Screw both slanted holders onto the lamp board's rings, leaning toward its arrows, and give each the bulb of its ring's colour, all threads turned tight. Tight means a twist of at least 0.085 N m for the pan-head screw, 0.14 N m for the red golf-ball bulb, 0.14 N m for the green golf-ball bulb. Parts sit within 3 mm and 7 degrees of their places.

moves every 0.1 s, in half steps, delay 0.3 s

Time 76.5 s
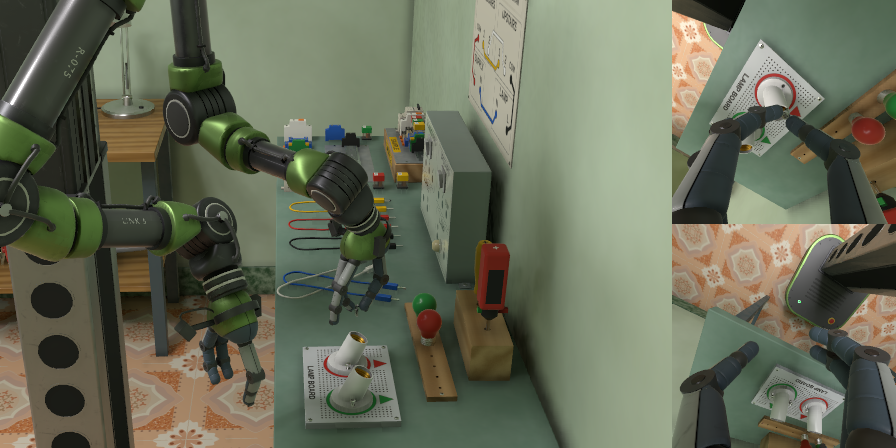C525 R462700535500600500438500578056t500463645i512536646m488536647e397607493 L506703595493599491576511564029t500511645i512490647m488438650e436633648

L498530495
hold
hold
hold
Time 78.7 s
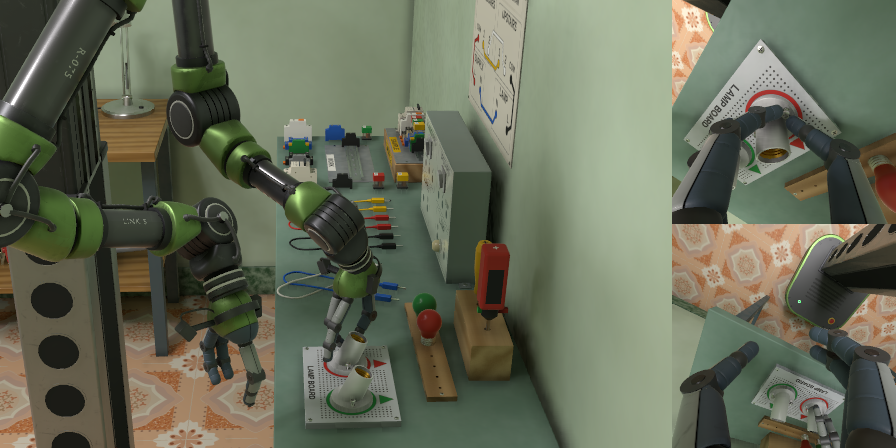C525 R462700535500600500438500578056t500463645i512536646m488536647e397608493 L505717594491599489571514569029t500511645i512490647m488438650e439633645

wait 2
Lt500515500i500501500m500488496
Lt500514498i500501500
Lt500515499i500499500
Lt500504500i500499500
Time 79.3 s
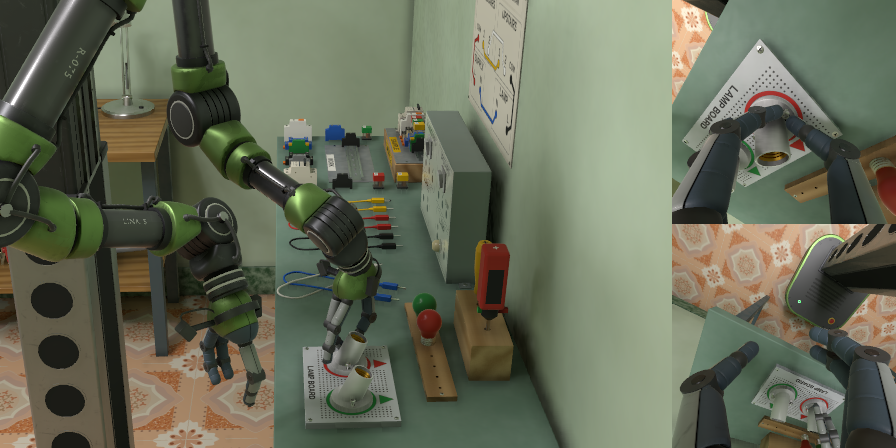C525 R462700535500600500438500578056t500463645i512536646m488536647e397608493 L504718594491599489571514569030t500511645i512490647m488437650e439633645

Lt500498501
Lt500496501
hold
hold
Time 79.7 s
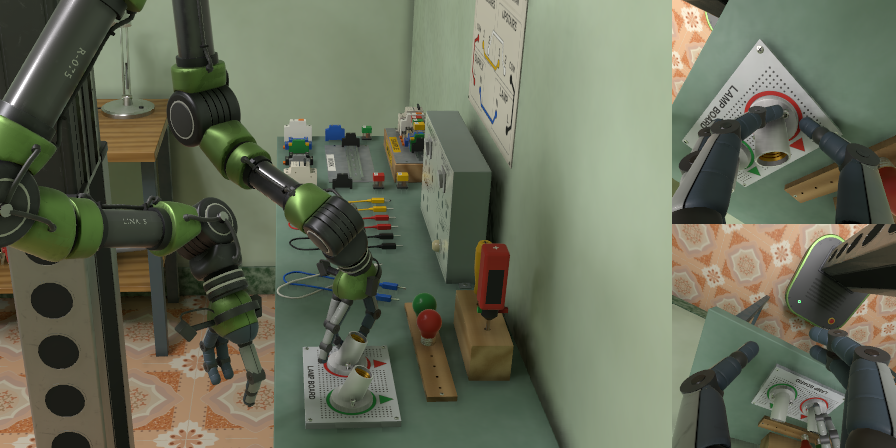C525 R462700535500600500438500578056t500463645i512536646m488536647e397608493 L504718594491599489571514569050t500526644i512490646m488426647e439633645

hold
L500472506t500515501i500483501m500522503
L499442508499496497500t500518500i500474500m500535500
L501410509499484491500t500515500i500474500m500530499
L509392505499468485500
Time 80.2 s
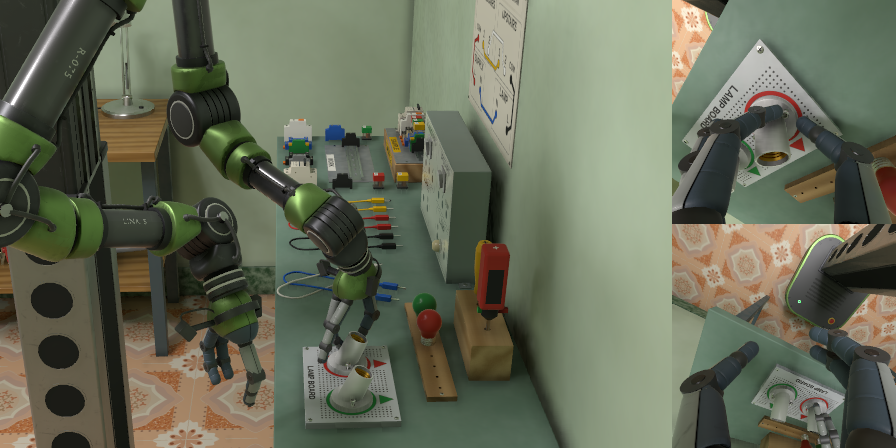C525 R462700535500600500438500578056t500463645i512536646m488536647e397608493 L504718594491599489571514569047t500523645i512490647m488427647e438633645

L533388504499460480500
L559392502499458480500
L584402500499458480500
L594408500501458481500
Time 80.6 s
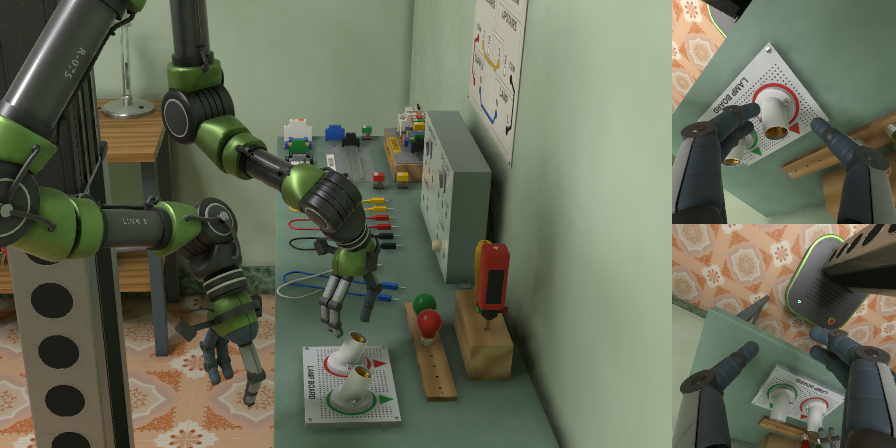C525 R462700535500600500438500578056t500463645i512536646m488536647e397608493 L506702595498599488563511577061t500540645i512463647m488460647e435633648

L600410502501458481500
L600412502501460481500
L602418503500458478500
L604424502500458478500
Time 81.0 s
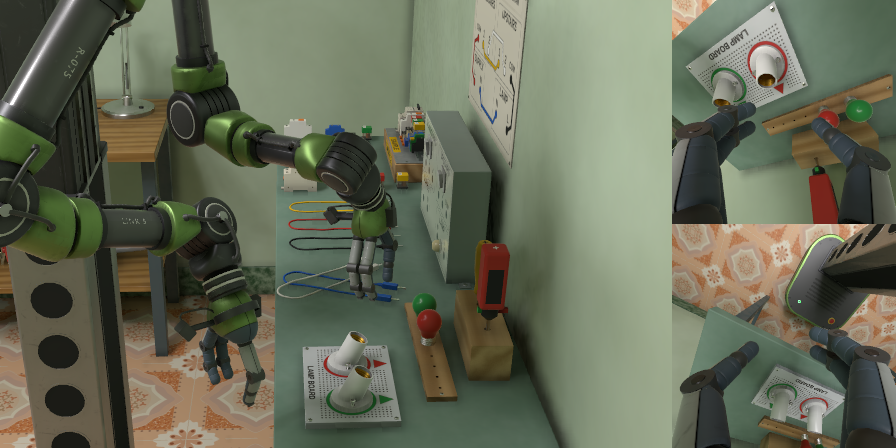C525 R462700535500600500438500578056t500463645i512536646m488536647e397608493 L520685595513599489543505590062t500540645i512461647m488461647e443632642

L606434504500458478500
L602444503499460480500
L586458505500466483500
L566468502501474487500
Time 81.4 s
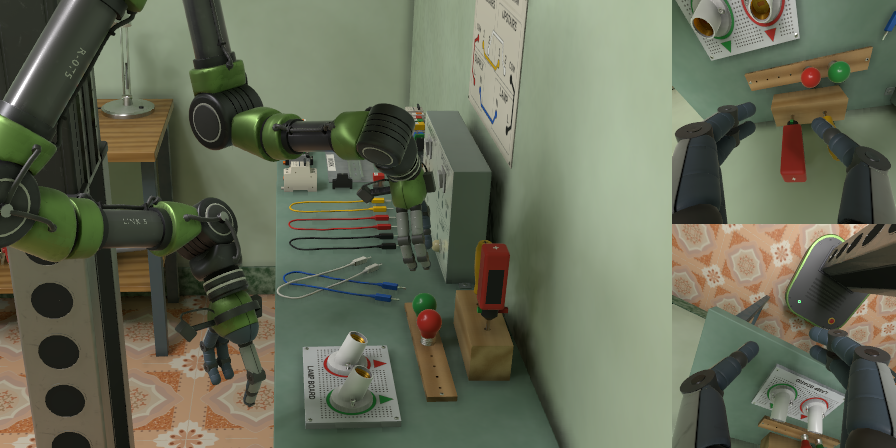C525 R462700535500600500438500578056t500463645i512536646m488536647e397608493 L539671595527596494519501598062t500540645i512461647m488461647e455629633

L539480504
L516490502500494496500
L501496503
hold
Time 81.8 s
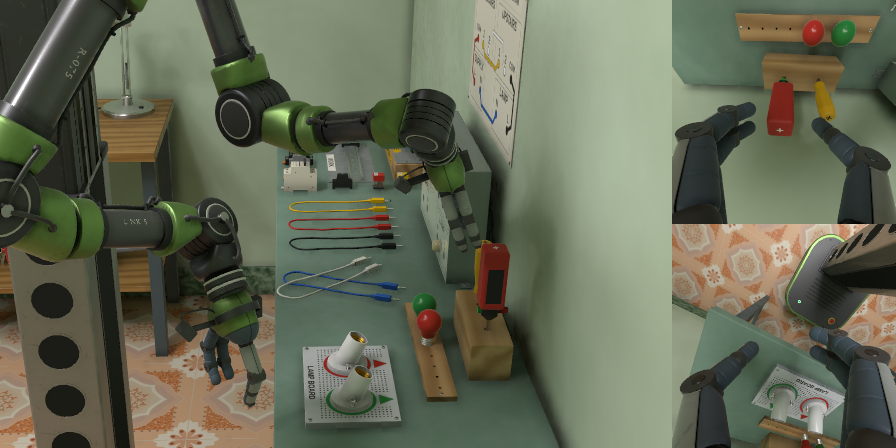C525 R462700535500600500438500578056t500463645i512536646m488536647e397608493 L554664596537593500499500600062t500540645i512461647m488461647e465625627

hold
hold
hold
L511520498
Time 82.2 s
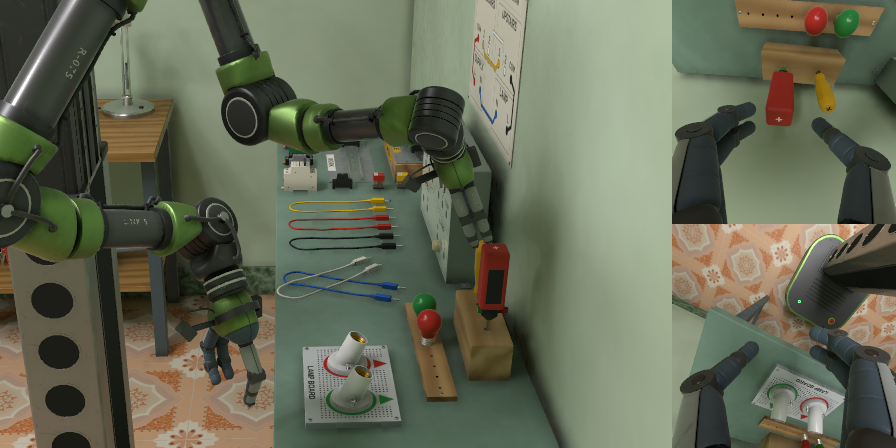C525 R462700535500600500438500578056t500463645i512536646m488536647e397608493 L555663596538593501498500600062t500540645i512461647m488461647e465625627

L523540496
L534560496
L536568497
L530562499501498498500
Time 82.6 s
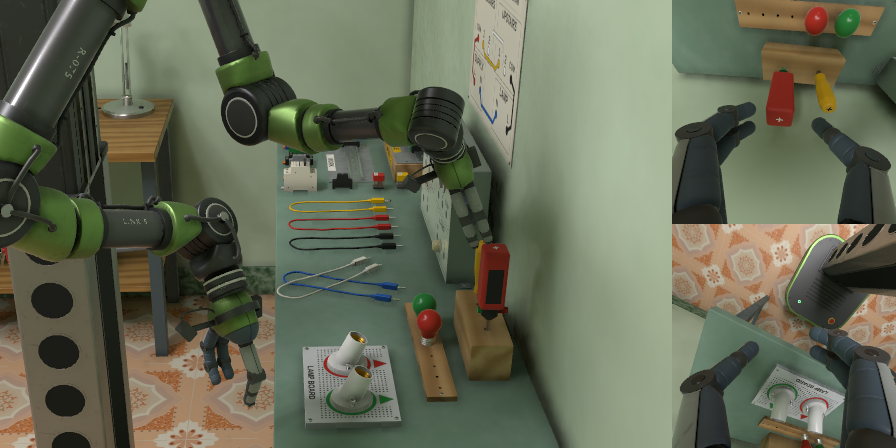C525 R462700535500600500438500578056t500463645i512536646m488536647e397608493 L556665595538593501498500600062t500540645i512461647m488461647e466624627

L521550502
L510528502
hold
hold
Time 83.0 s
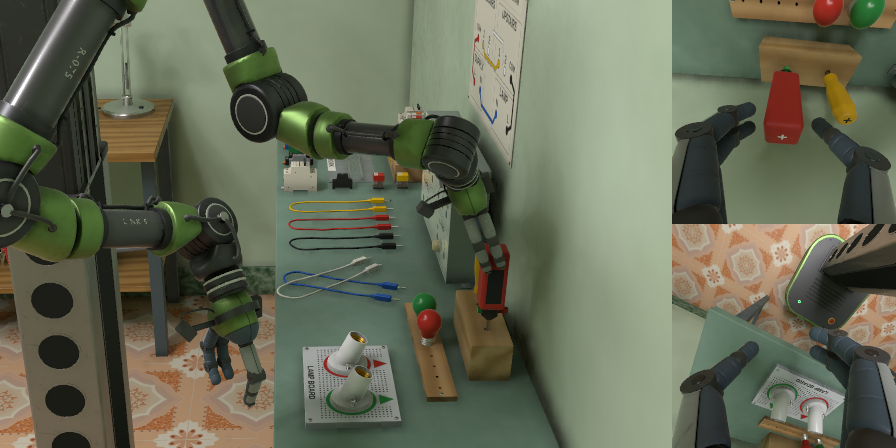C525 R462700535500600500438500578056t500463645i512536646m488536647e397608493 L562676594538593501497500600062t500540645i512461647m488461647e470622625

hold
hold
hold
Lt500495500i500505500m500505500
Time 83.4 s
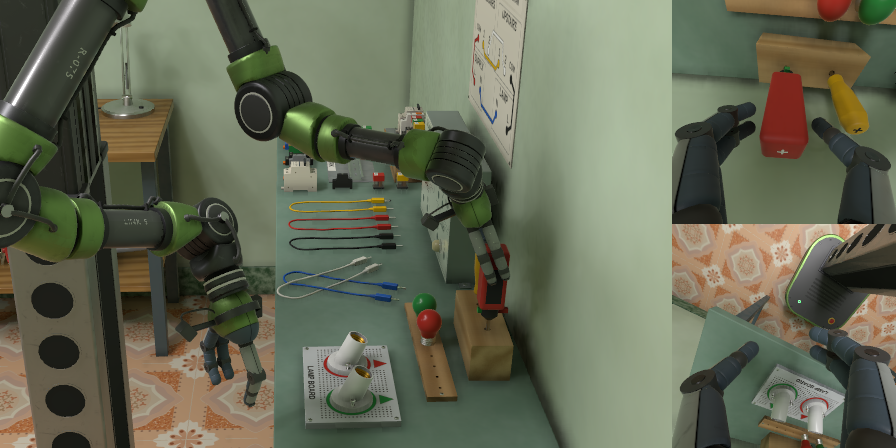C525 R462700535500600500438500578056t500463645i512536646m488536647e397608493 L563679594538592501497500600062t500540645i512461647m488461647e471622625

hold
Lt500495500i500505500m500505500
Lt500495500i500505500m500505500
Lt500495500i500505500m500505500
L499500504t500495500i500506500m500505500
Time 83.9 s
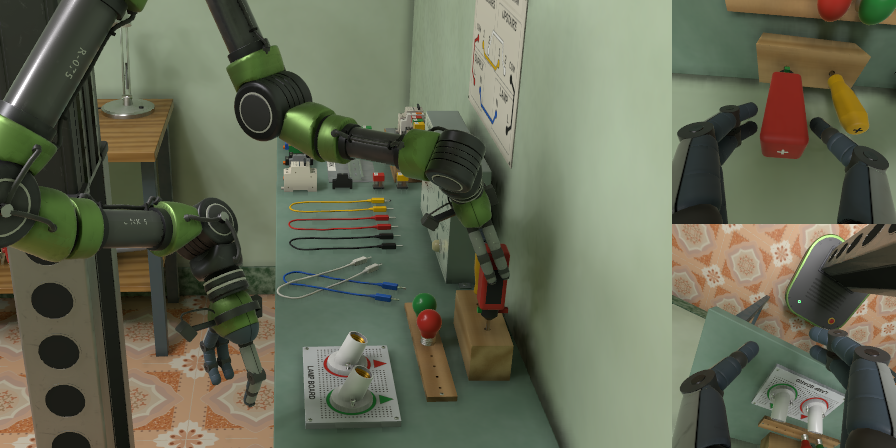C525 R462700535500600500438500578056t500463645i512536646m488536647e397608493 L563679594538592501497500600054t500536645i512465647m488464647e471622624

Lt500495500i500506500m500505500
Lt500495500i500506500m500505500
Lt500495500i500506500m500505500
L497498501t500499500i500501500m500501500
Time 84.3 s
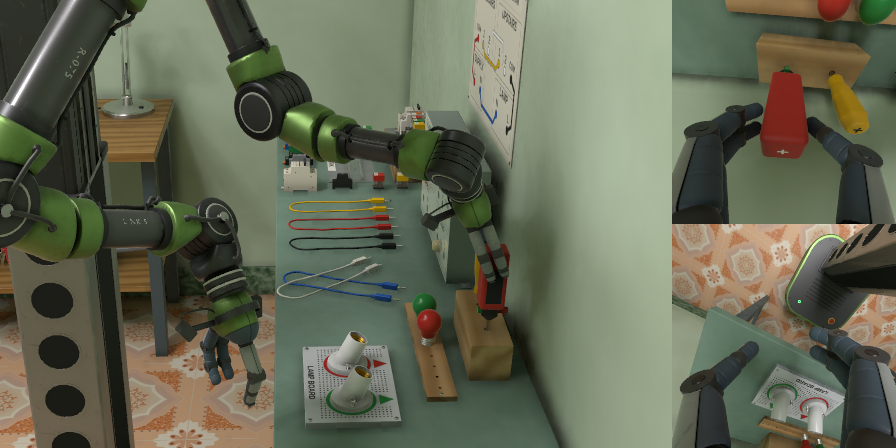C525 R462700535500600500438500578056t500463645i512536646m488536647e397608493 L563679594538592501497500600043t500530646i512471647m488470647e471622625

Lt500488496i500510497m500509497
Lt500476490i500519493m500518494
Lt500468485i500526490m500525491
Lt500469486
L497490503t500470487i500527490m500525491
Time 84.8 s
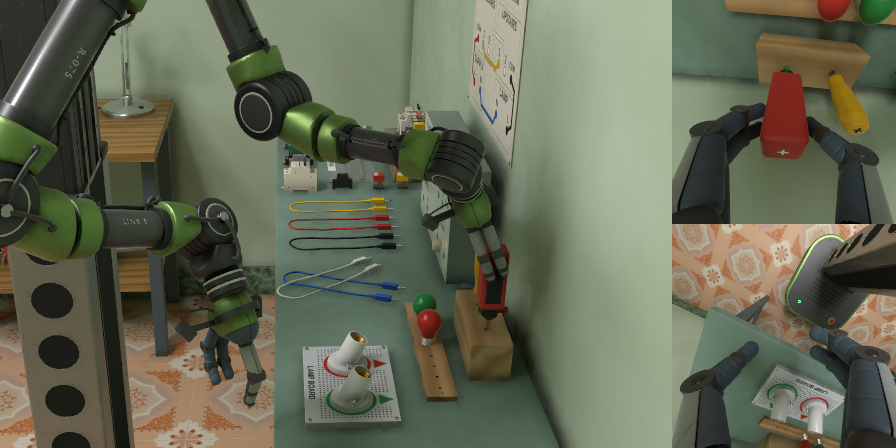C525 R462700535500600500438500578056t500463645i512536646m488536647e397608493 L563679594538592501497500600036t500527645i512473647m488473646e471622624

L497480503
L497460503
L497438501
L497414501
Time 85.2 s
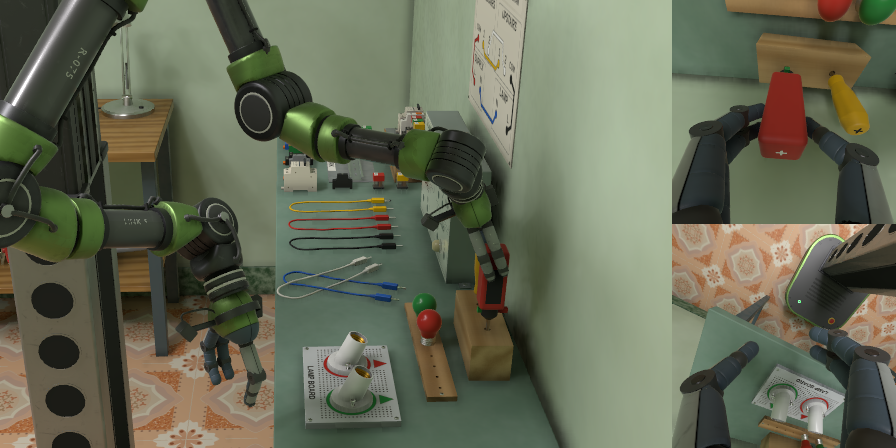C525 R462700535500600500438500578056t500463645i512536646m488536647e397608493 L563678594538592501497500600035t500526644i512473647m488473646e471622625

L496396500497502497500
L478396491493506491500
L450410474489516483500
L420432456486524480500
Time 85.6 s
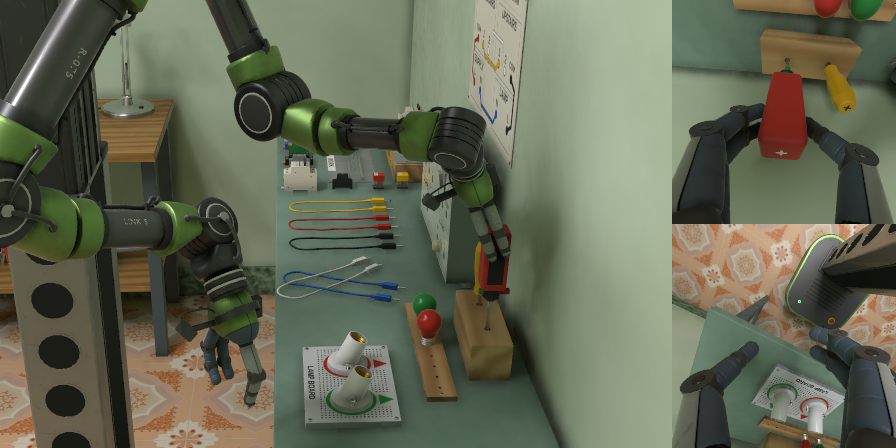C525 R462700535500600500438500578056t500463645i512536646m488536647e397607493 L563665594539592500497501600035t500526644i512473647m488473646e471622625

L400454442488530482500
L392472437490532487500
L389486433495534492500
L389494431496536494500
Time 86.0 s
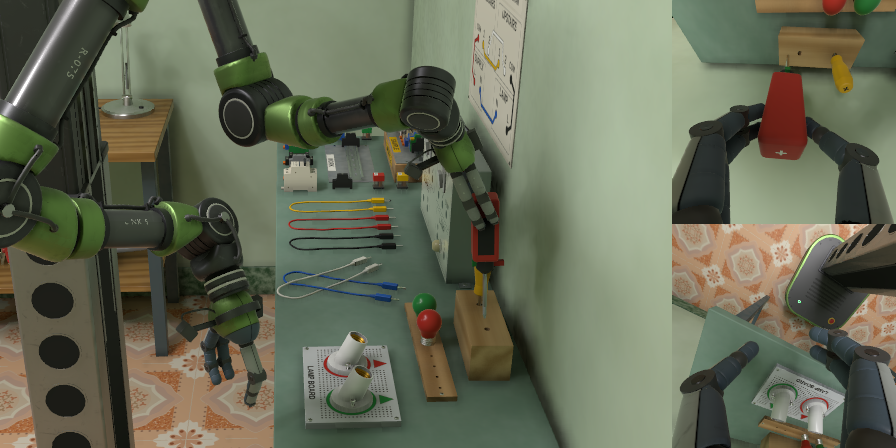C525 R462700535500600500438500578056t500463645i512536646m488536647e397607493 L552652587547587489510507599035t500526644i512473647m488473646e460627628

L389498431497536497500
L391504432498538499500
L393512433502538501500
L396530436507538505500
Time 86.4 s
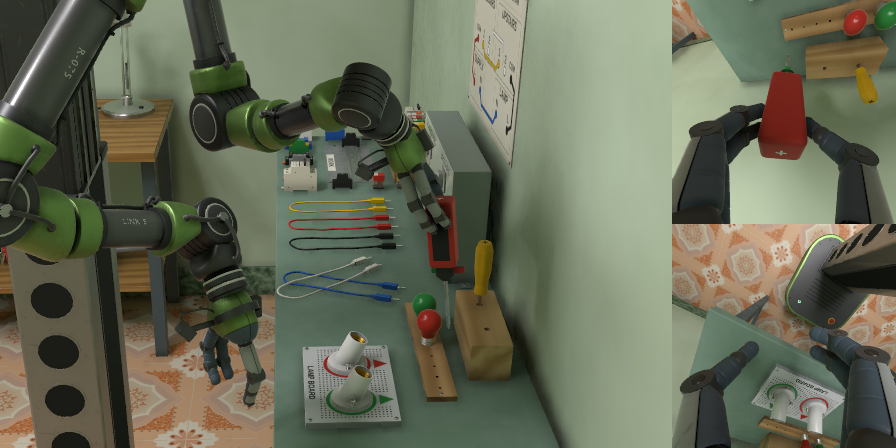C525 R462700535500600500438500578056t500463645i512536646m488536647e397608493 L533651575547585476531509595035t500526644i512473647m488473646e448630633

L403550439512534507500
L418566447517530511500
L433574457521526512500
L453568471518520509500
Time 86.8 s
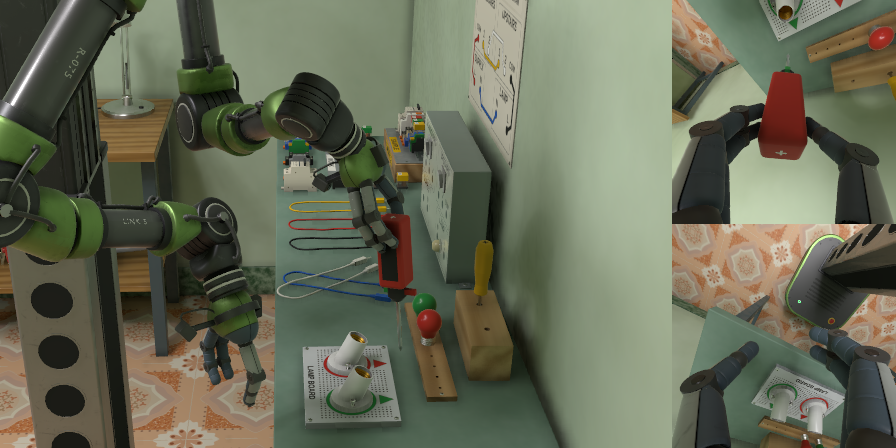C525 R462700535500600500438500578056t500463645i512536646m488536647e397608493 L515655563540587470551506586035t500526644i512473647m488473646e442632636

L472558483512512507500
L485538494507506505500
L494520500
hold
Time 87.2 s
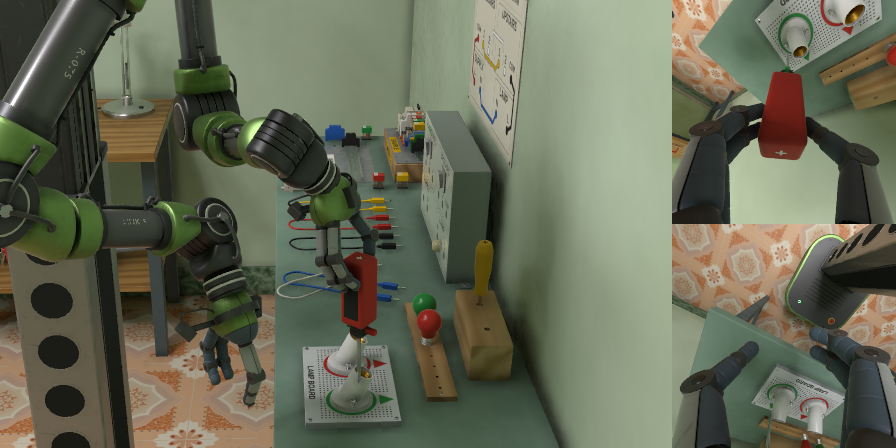C525 R462700535500600500438500578056t500463645i512536646m488536647e397608493 L505668556531592475561500579035t500526644i512473647m488473646e441631633

Lt500471488
hold
hold
L501498503498502499500
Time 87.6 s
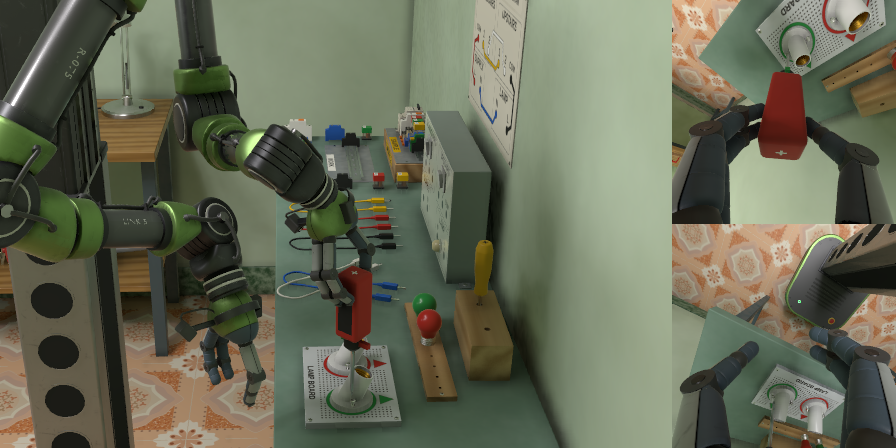C525 R462700535500600500438500578056t500463645i512536646m488536647e397608493 L505671556530593476562500578035t500526644i512473647m488473646e441631633

L504500501497502501500
L504504501497502501500
L504504501
L499506502
L499508502
L497508503
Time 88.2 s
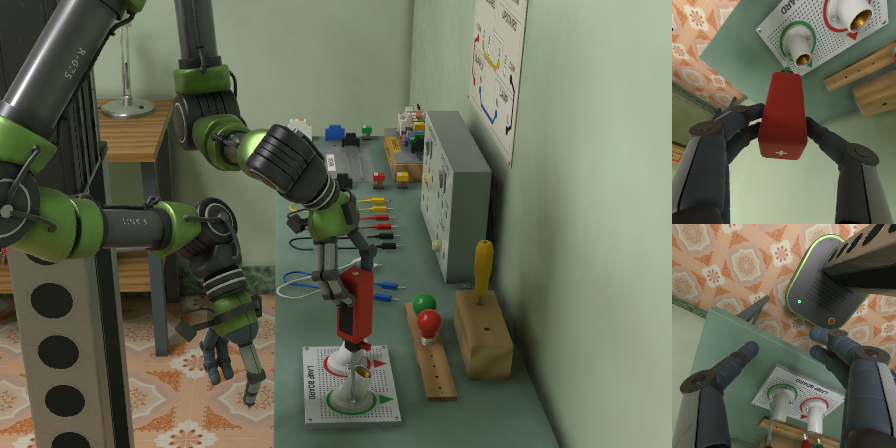C525 R462700535500600500438500578056t500463645i512536646m488536647e397608493 L505672556529592475563501578035t500526644i512473647m488473646e442631633

L499508502
L499508504
L499508504
hold
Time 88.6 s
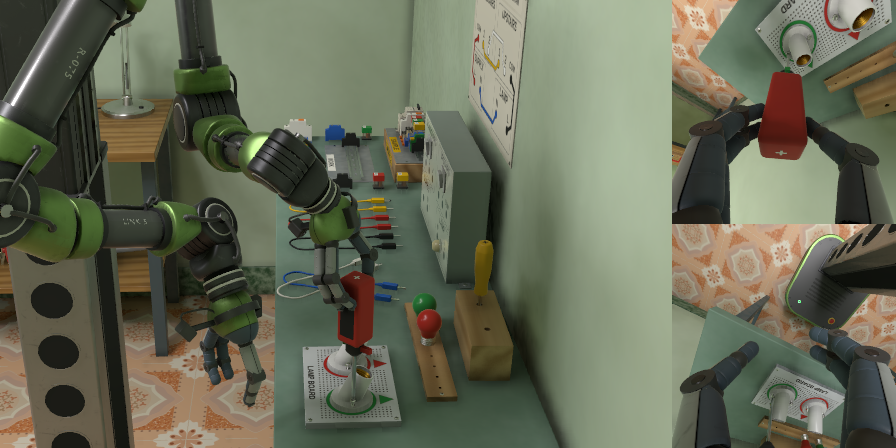C525 R462700535500600500438500578056t500463645i512536646m488536647e397608493 L505673556529592475563501578035t500526644i512473647m488473646e441631634

hold
L499508502
hold
hold
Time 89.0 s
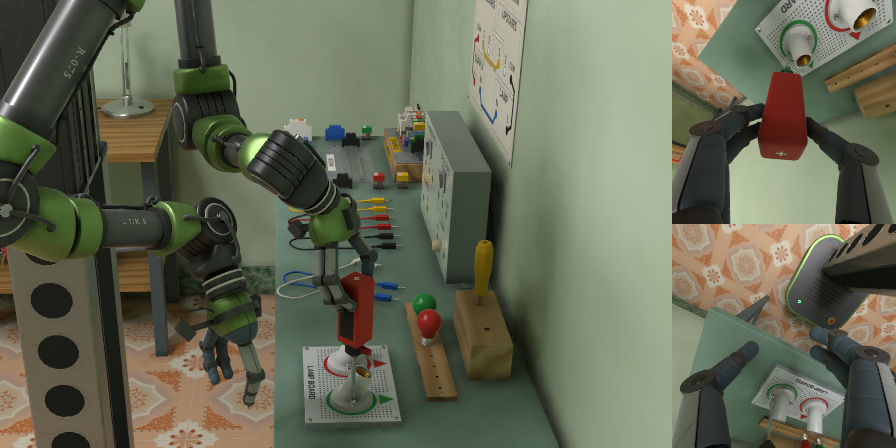C525 R462700535500600500438500578056t500463645i512536646m488536647e397608493 L505673556529592474563502578035t500526644i512473647m488473646e441631634

hold
hold
hold
L499508504
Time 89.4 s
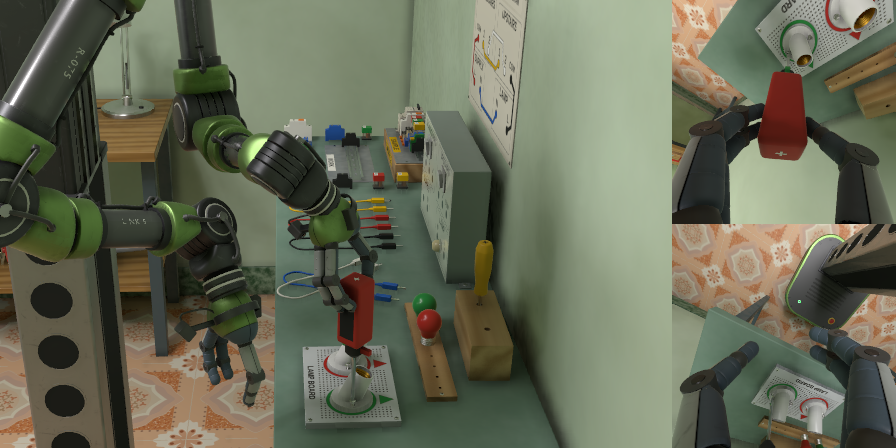C525 R462700535500600500438500578056t500463645i512536646m488536647e397608493 L505674556529592474563502578035t500526644i512473647m488473646e441631634

hold
hold
hold
hold
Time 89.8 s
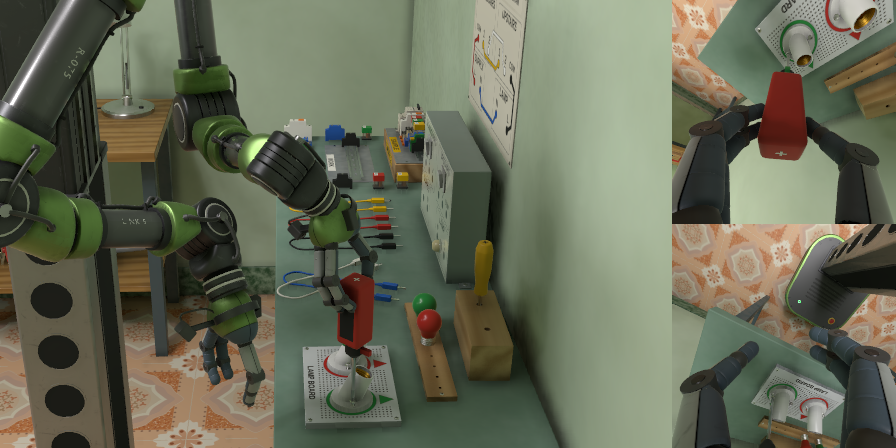C525 R462700535500600500438500578056t500463645i512536646m488536647e397608493 L505674556529592474563502578035t500526644i512473647m488473646e441631634

hold
hold
L499508504
hold
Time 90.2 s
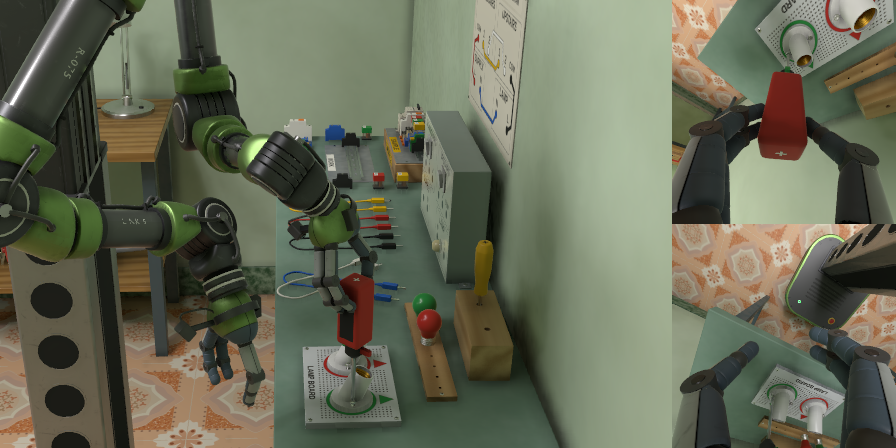C525 R462700535500600500438500578056t500463645i512536646m488536647e397608493 L505674556529592474563502578035t500526644i512473647m488473646e441631634

hold
hold
hold
hold
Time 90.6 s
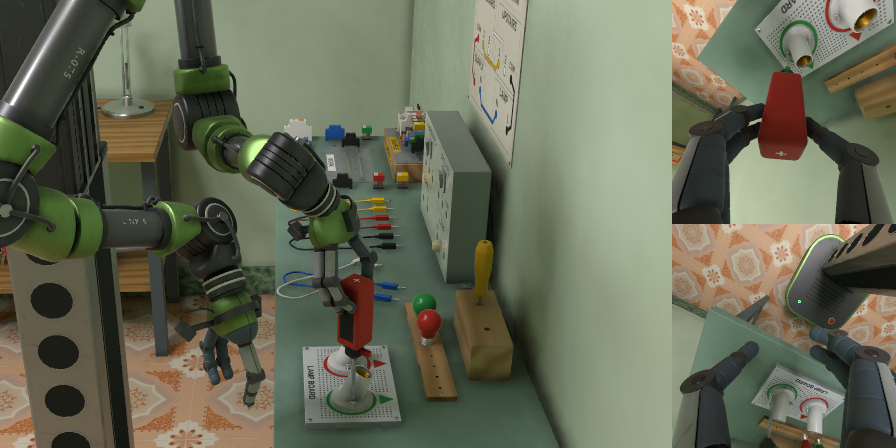C525 R462700535500600500438500578056t500463645i512536646m488536647e397608493 L505674556529592475563502578035t500526644i512473647m488473646e441631634

L499506502
hold
hold
L499506504
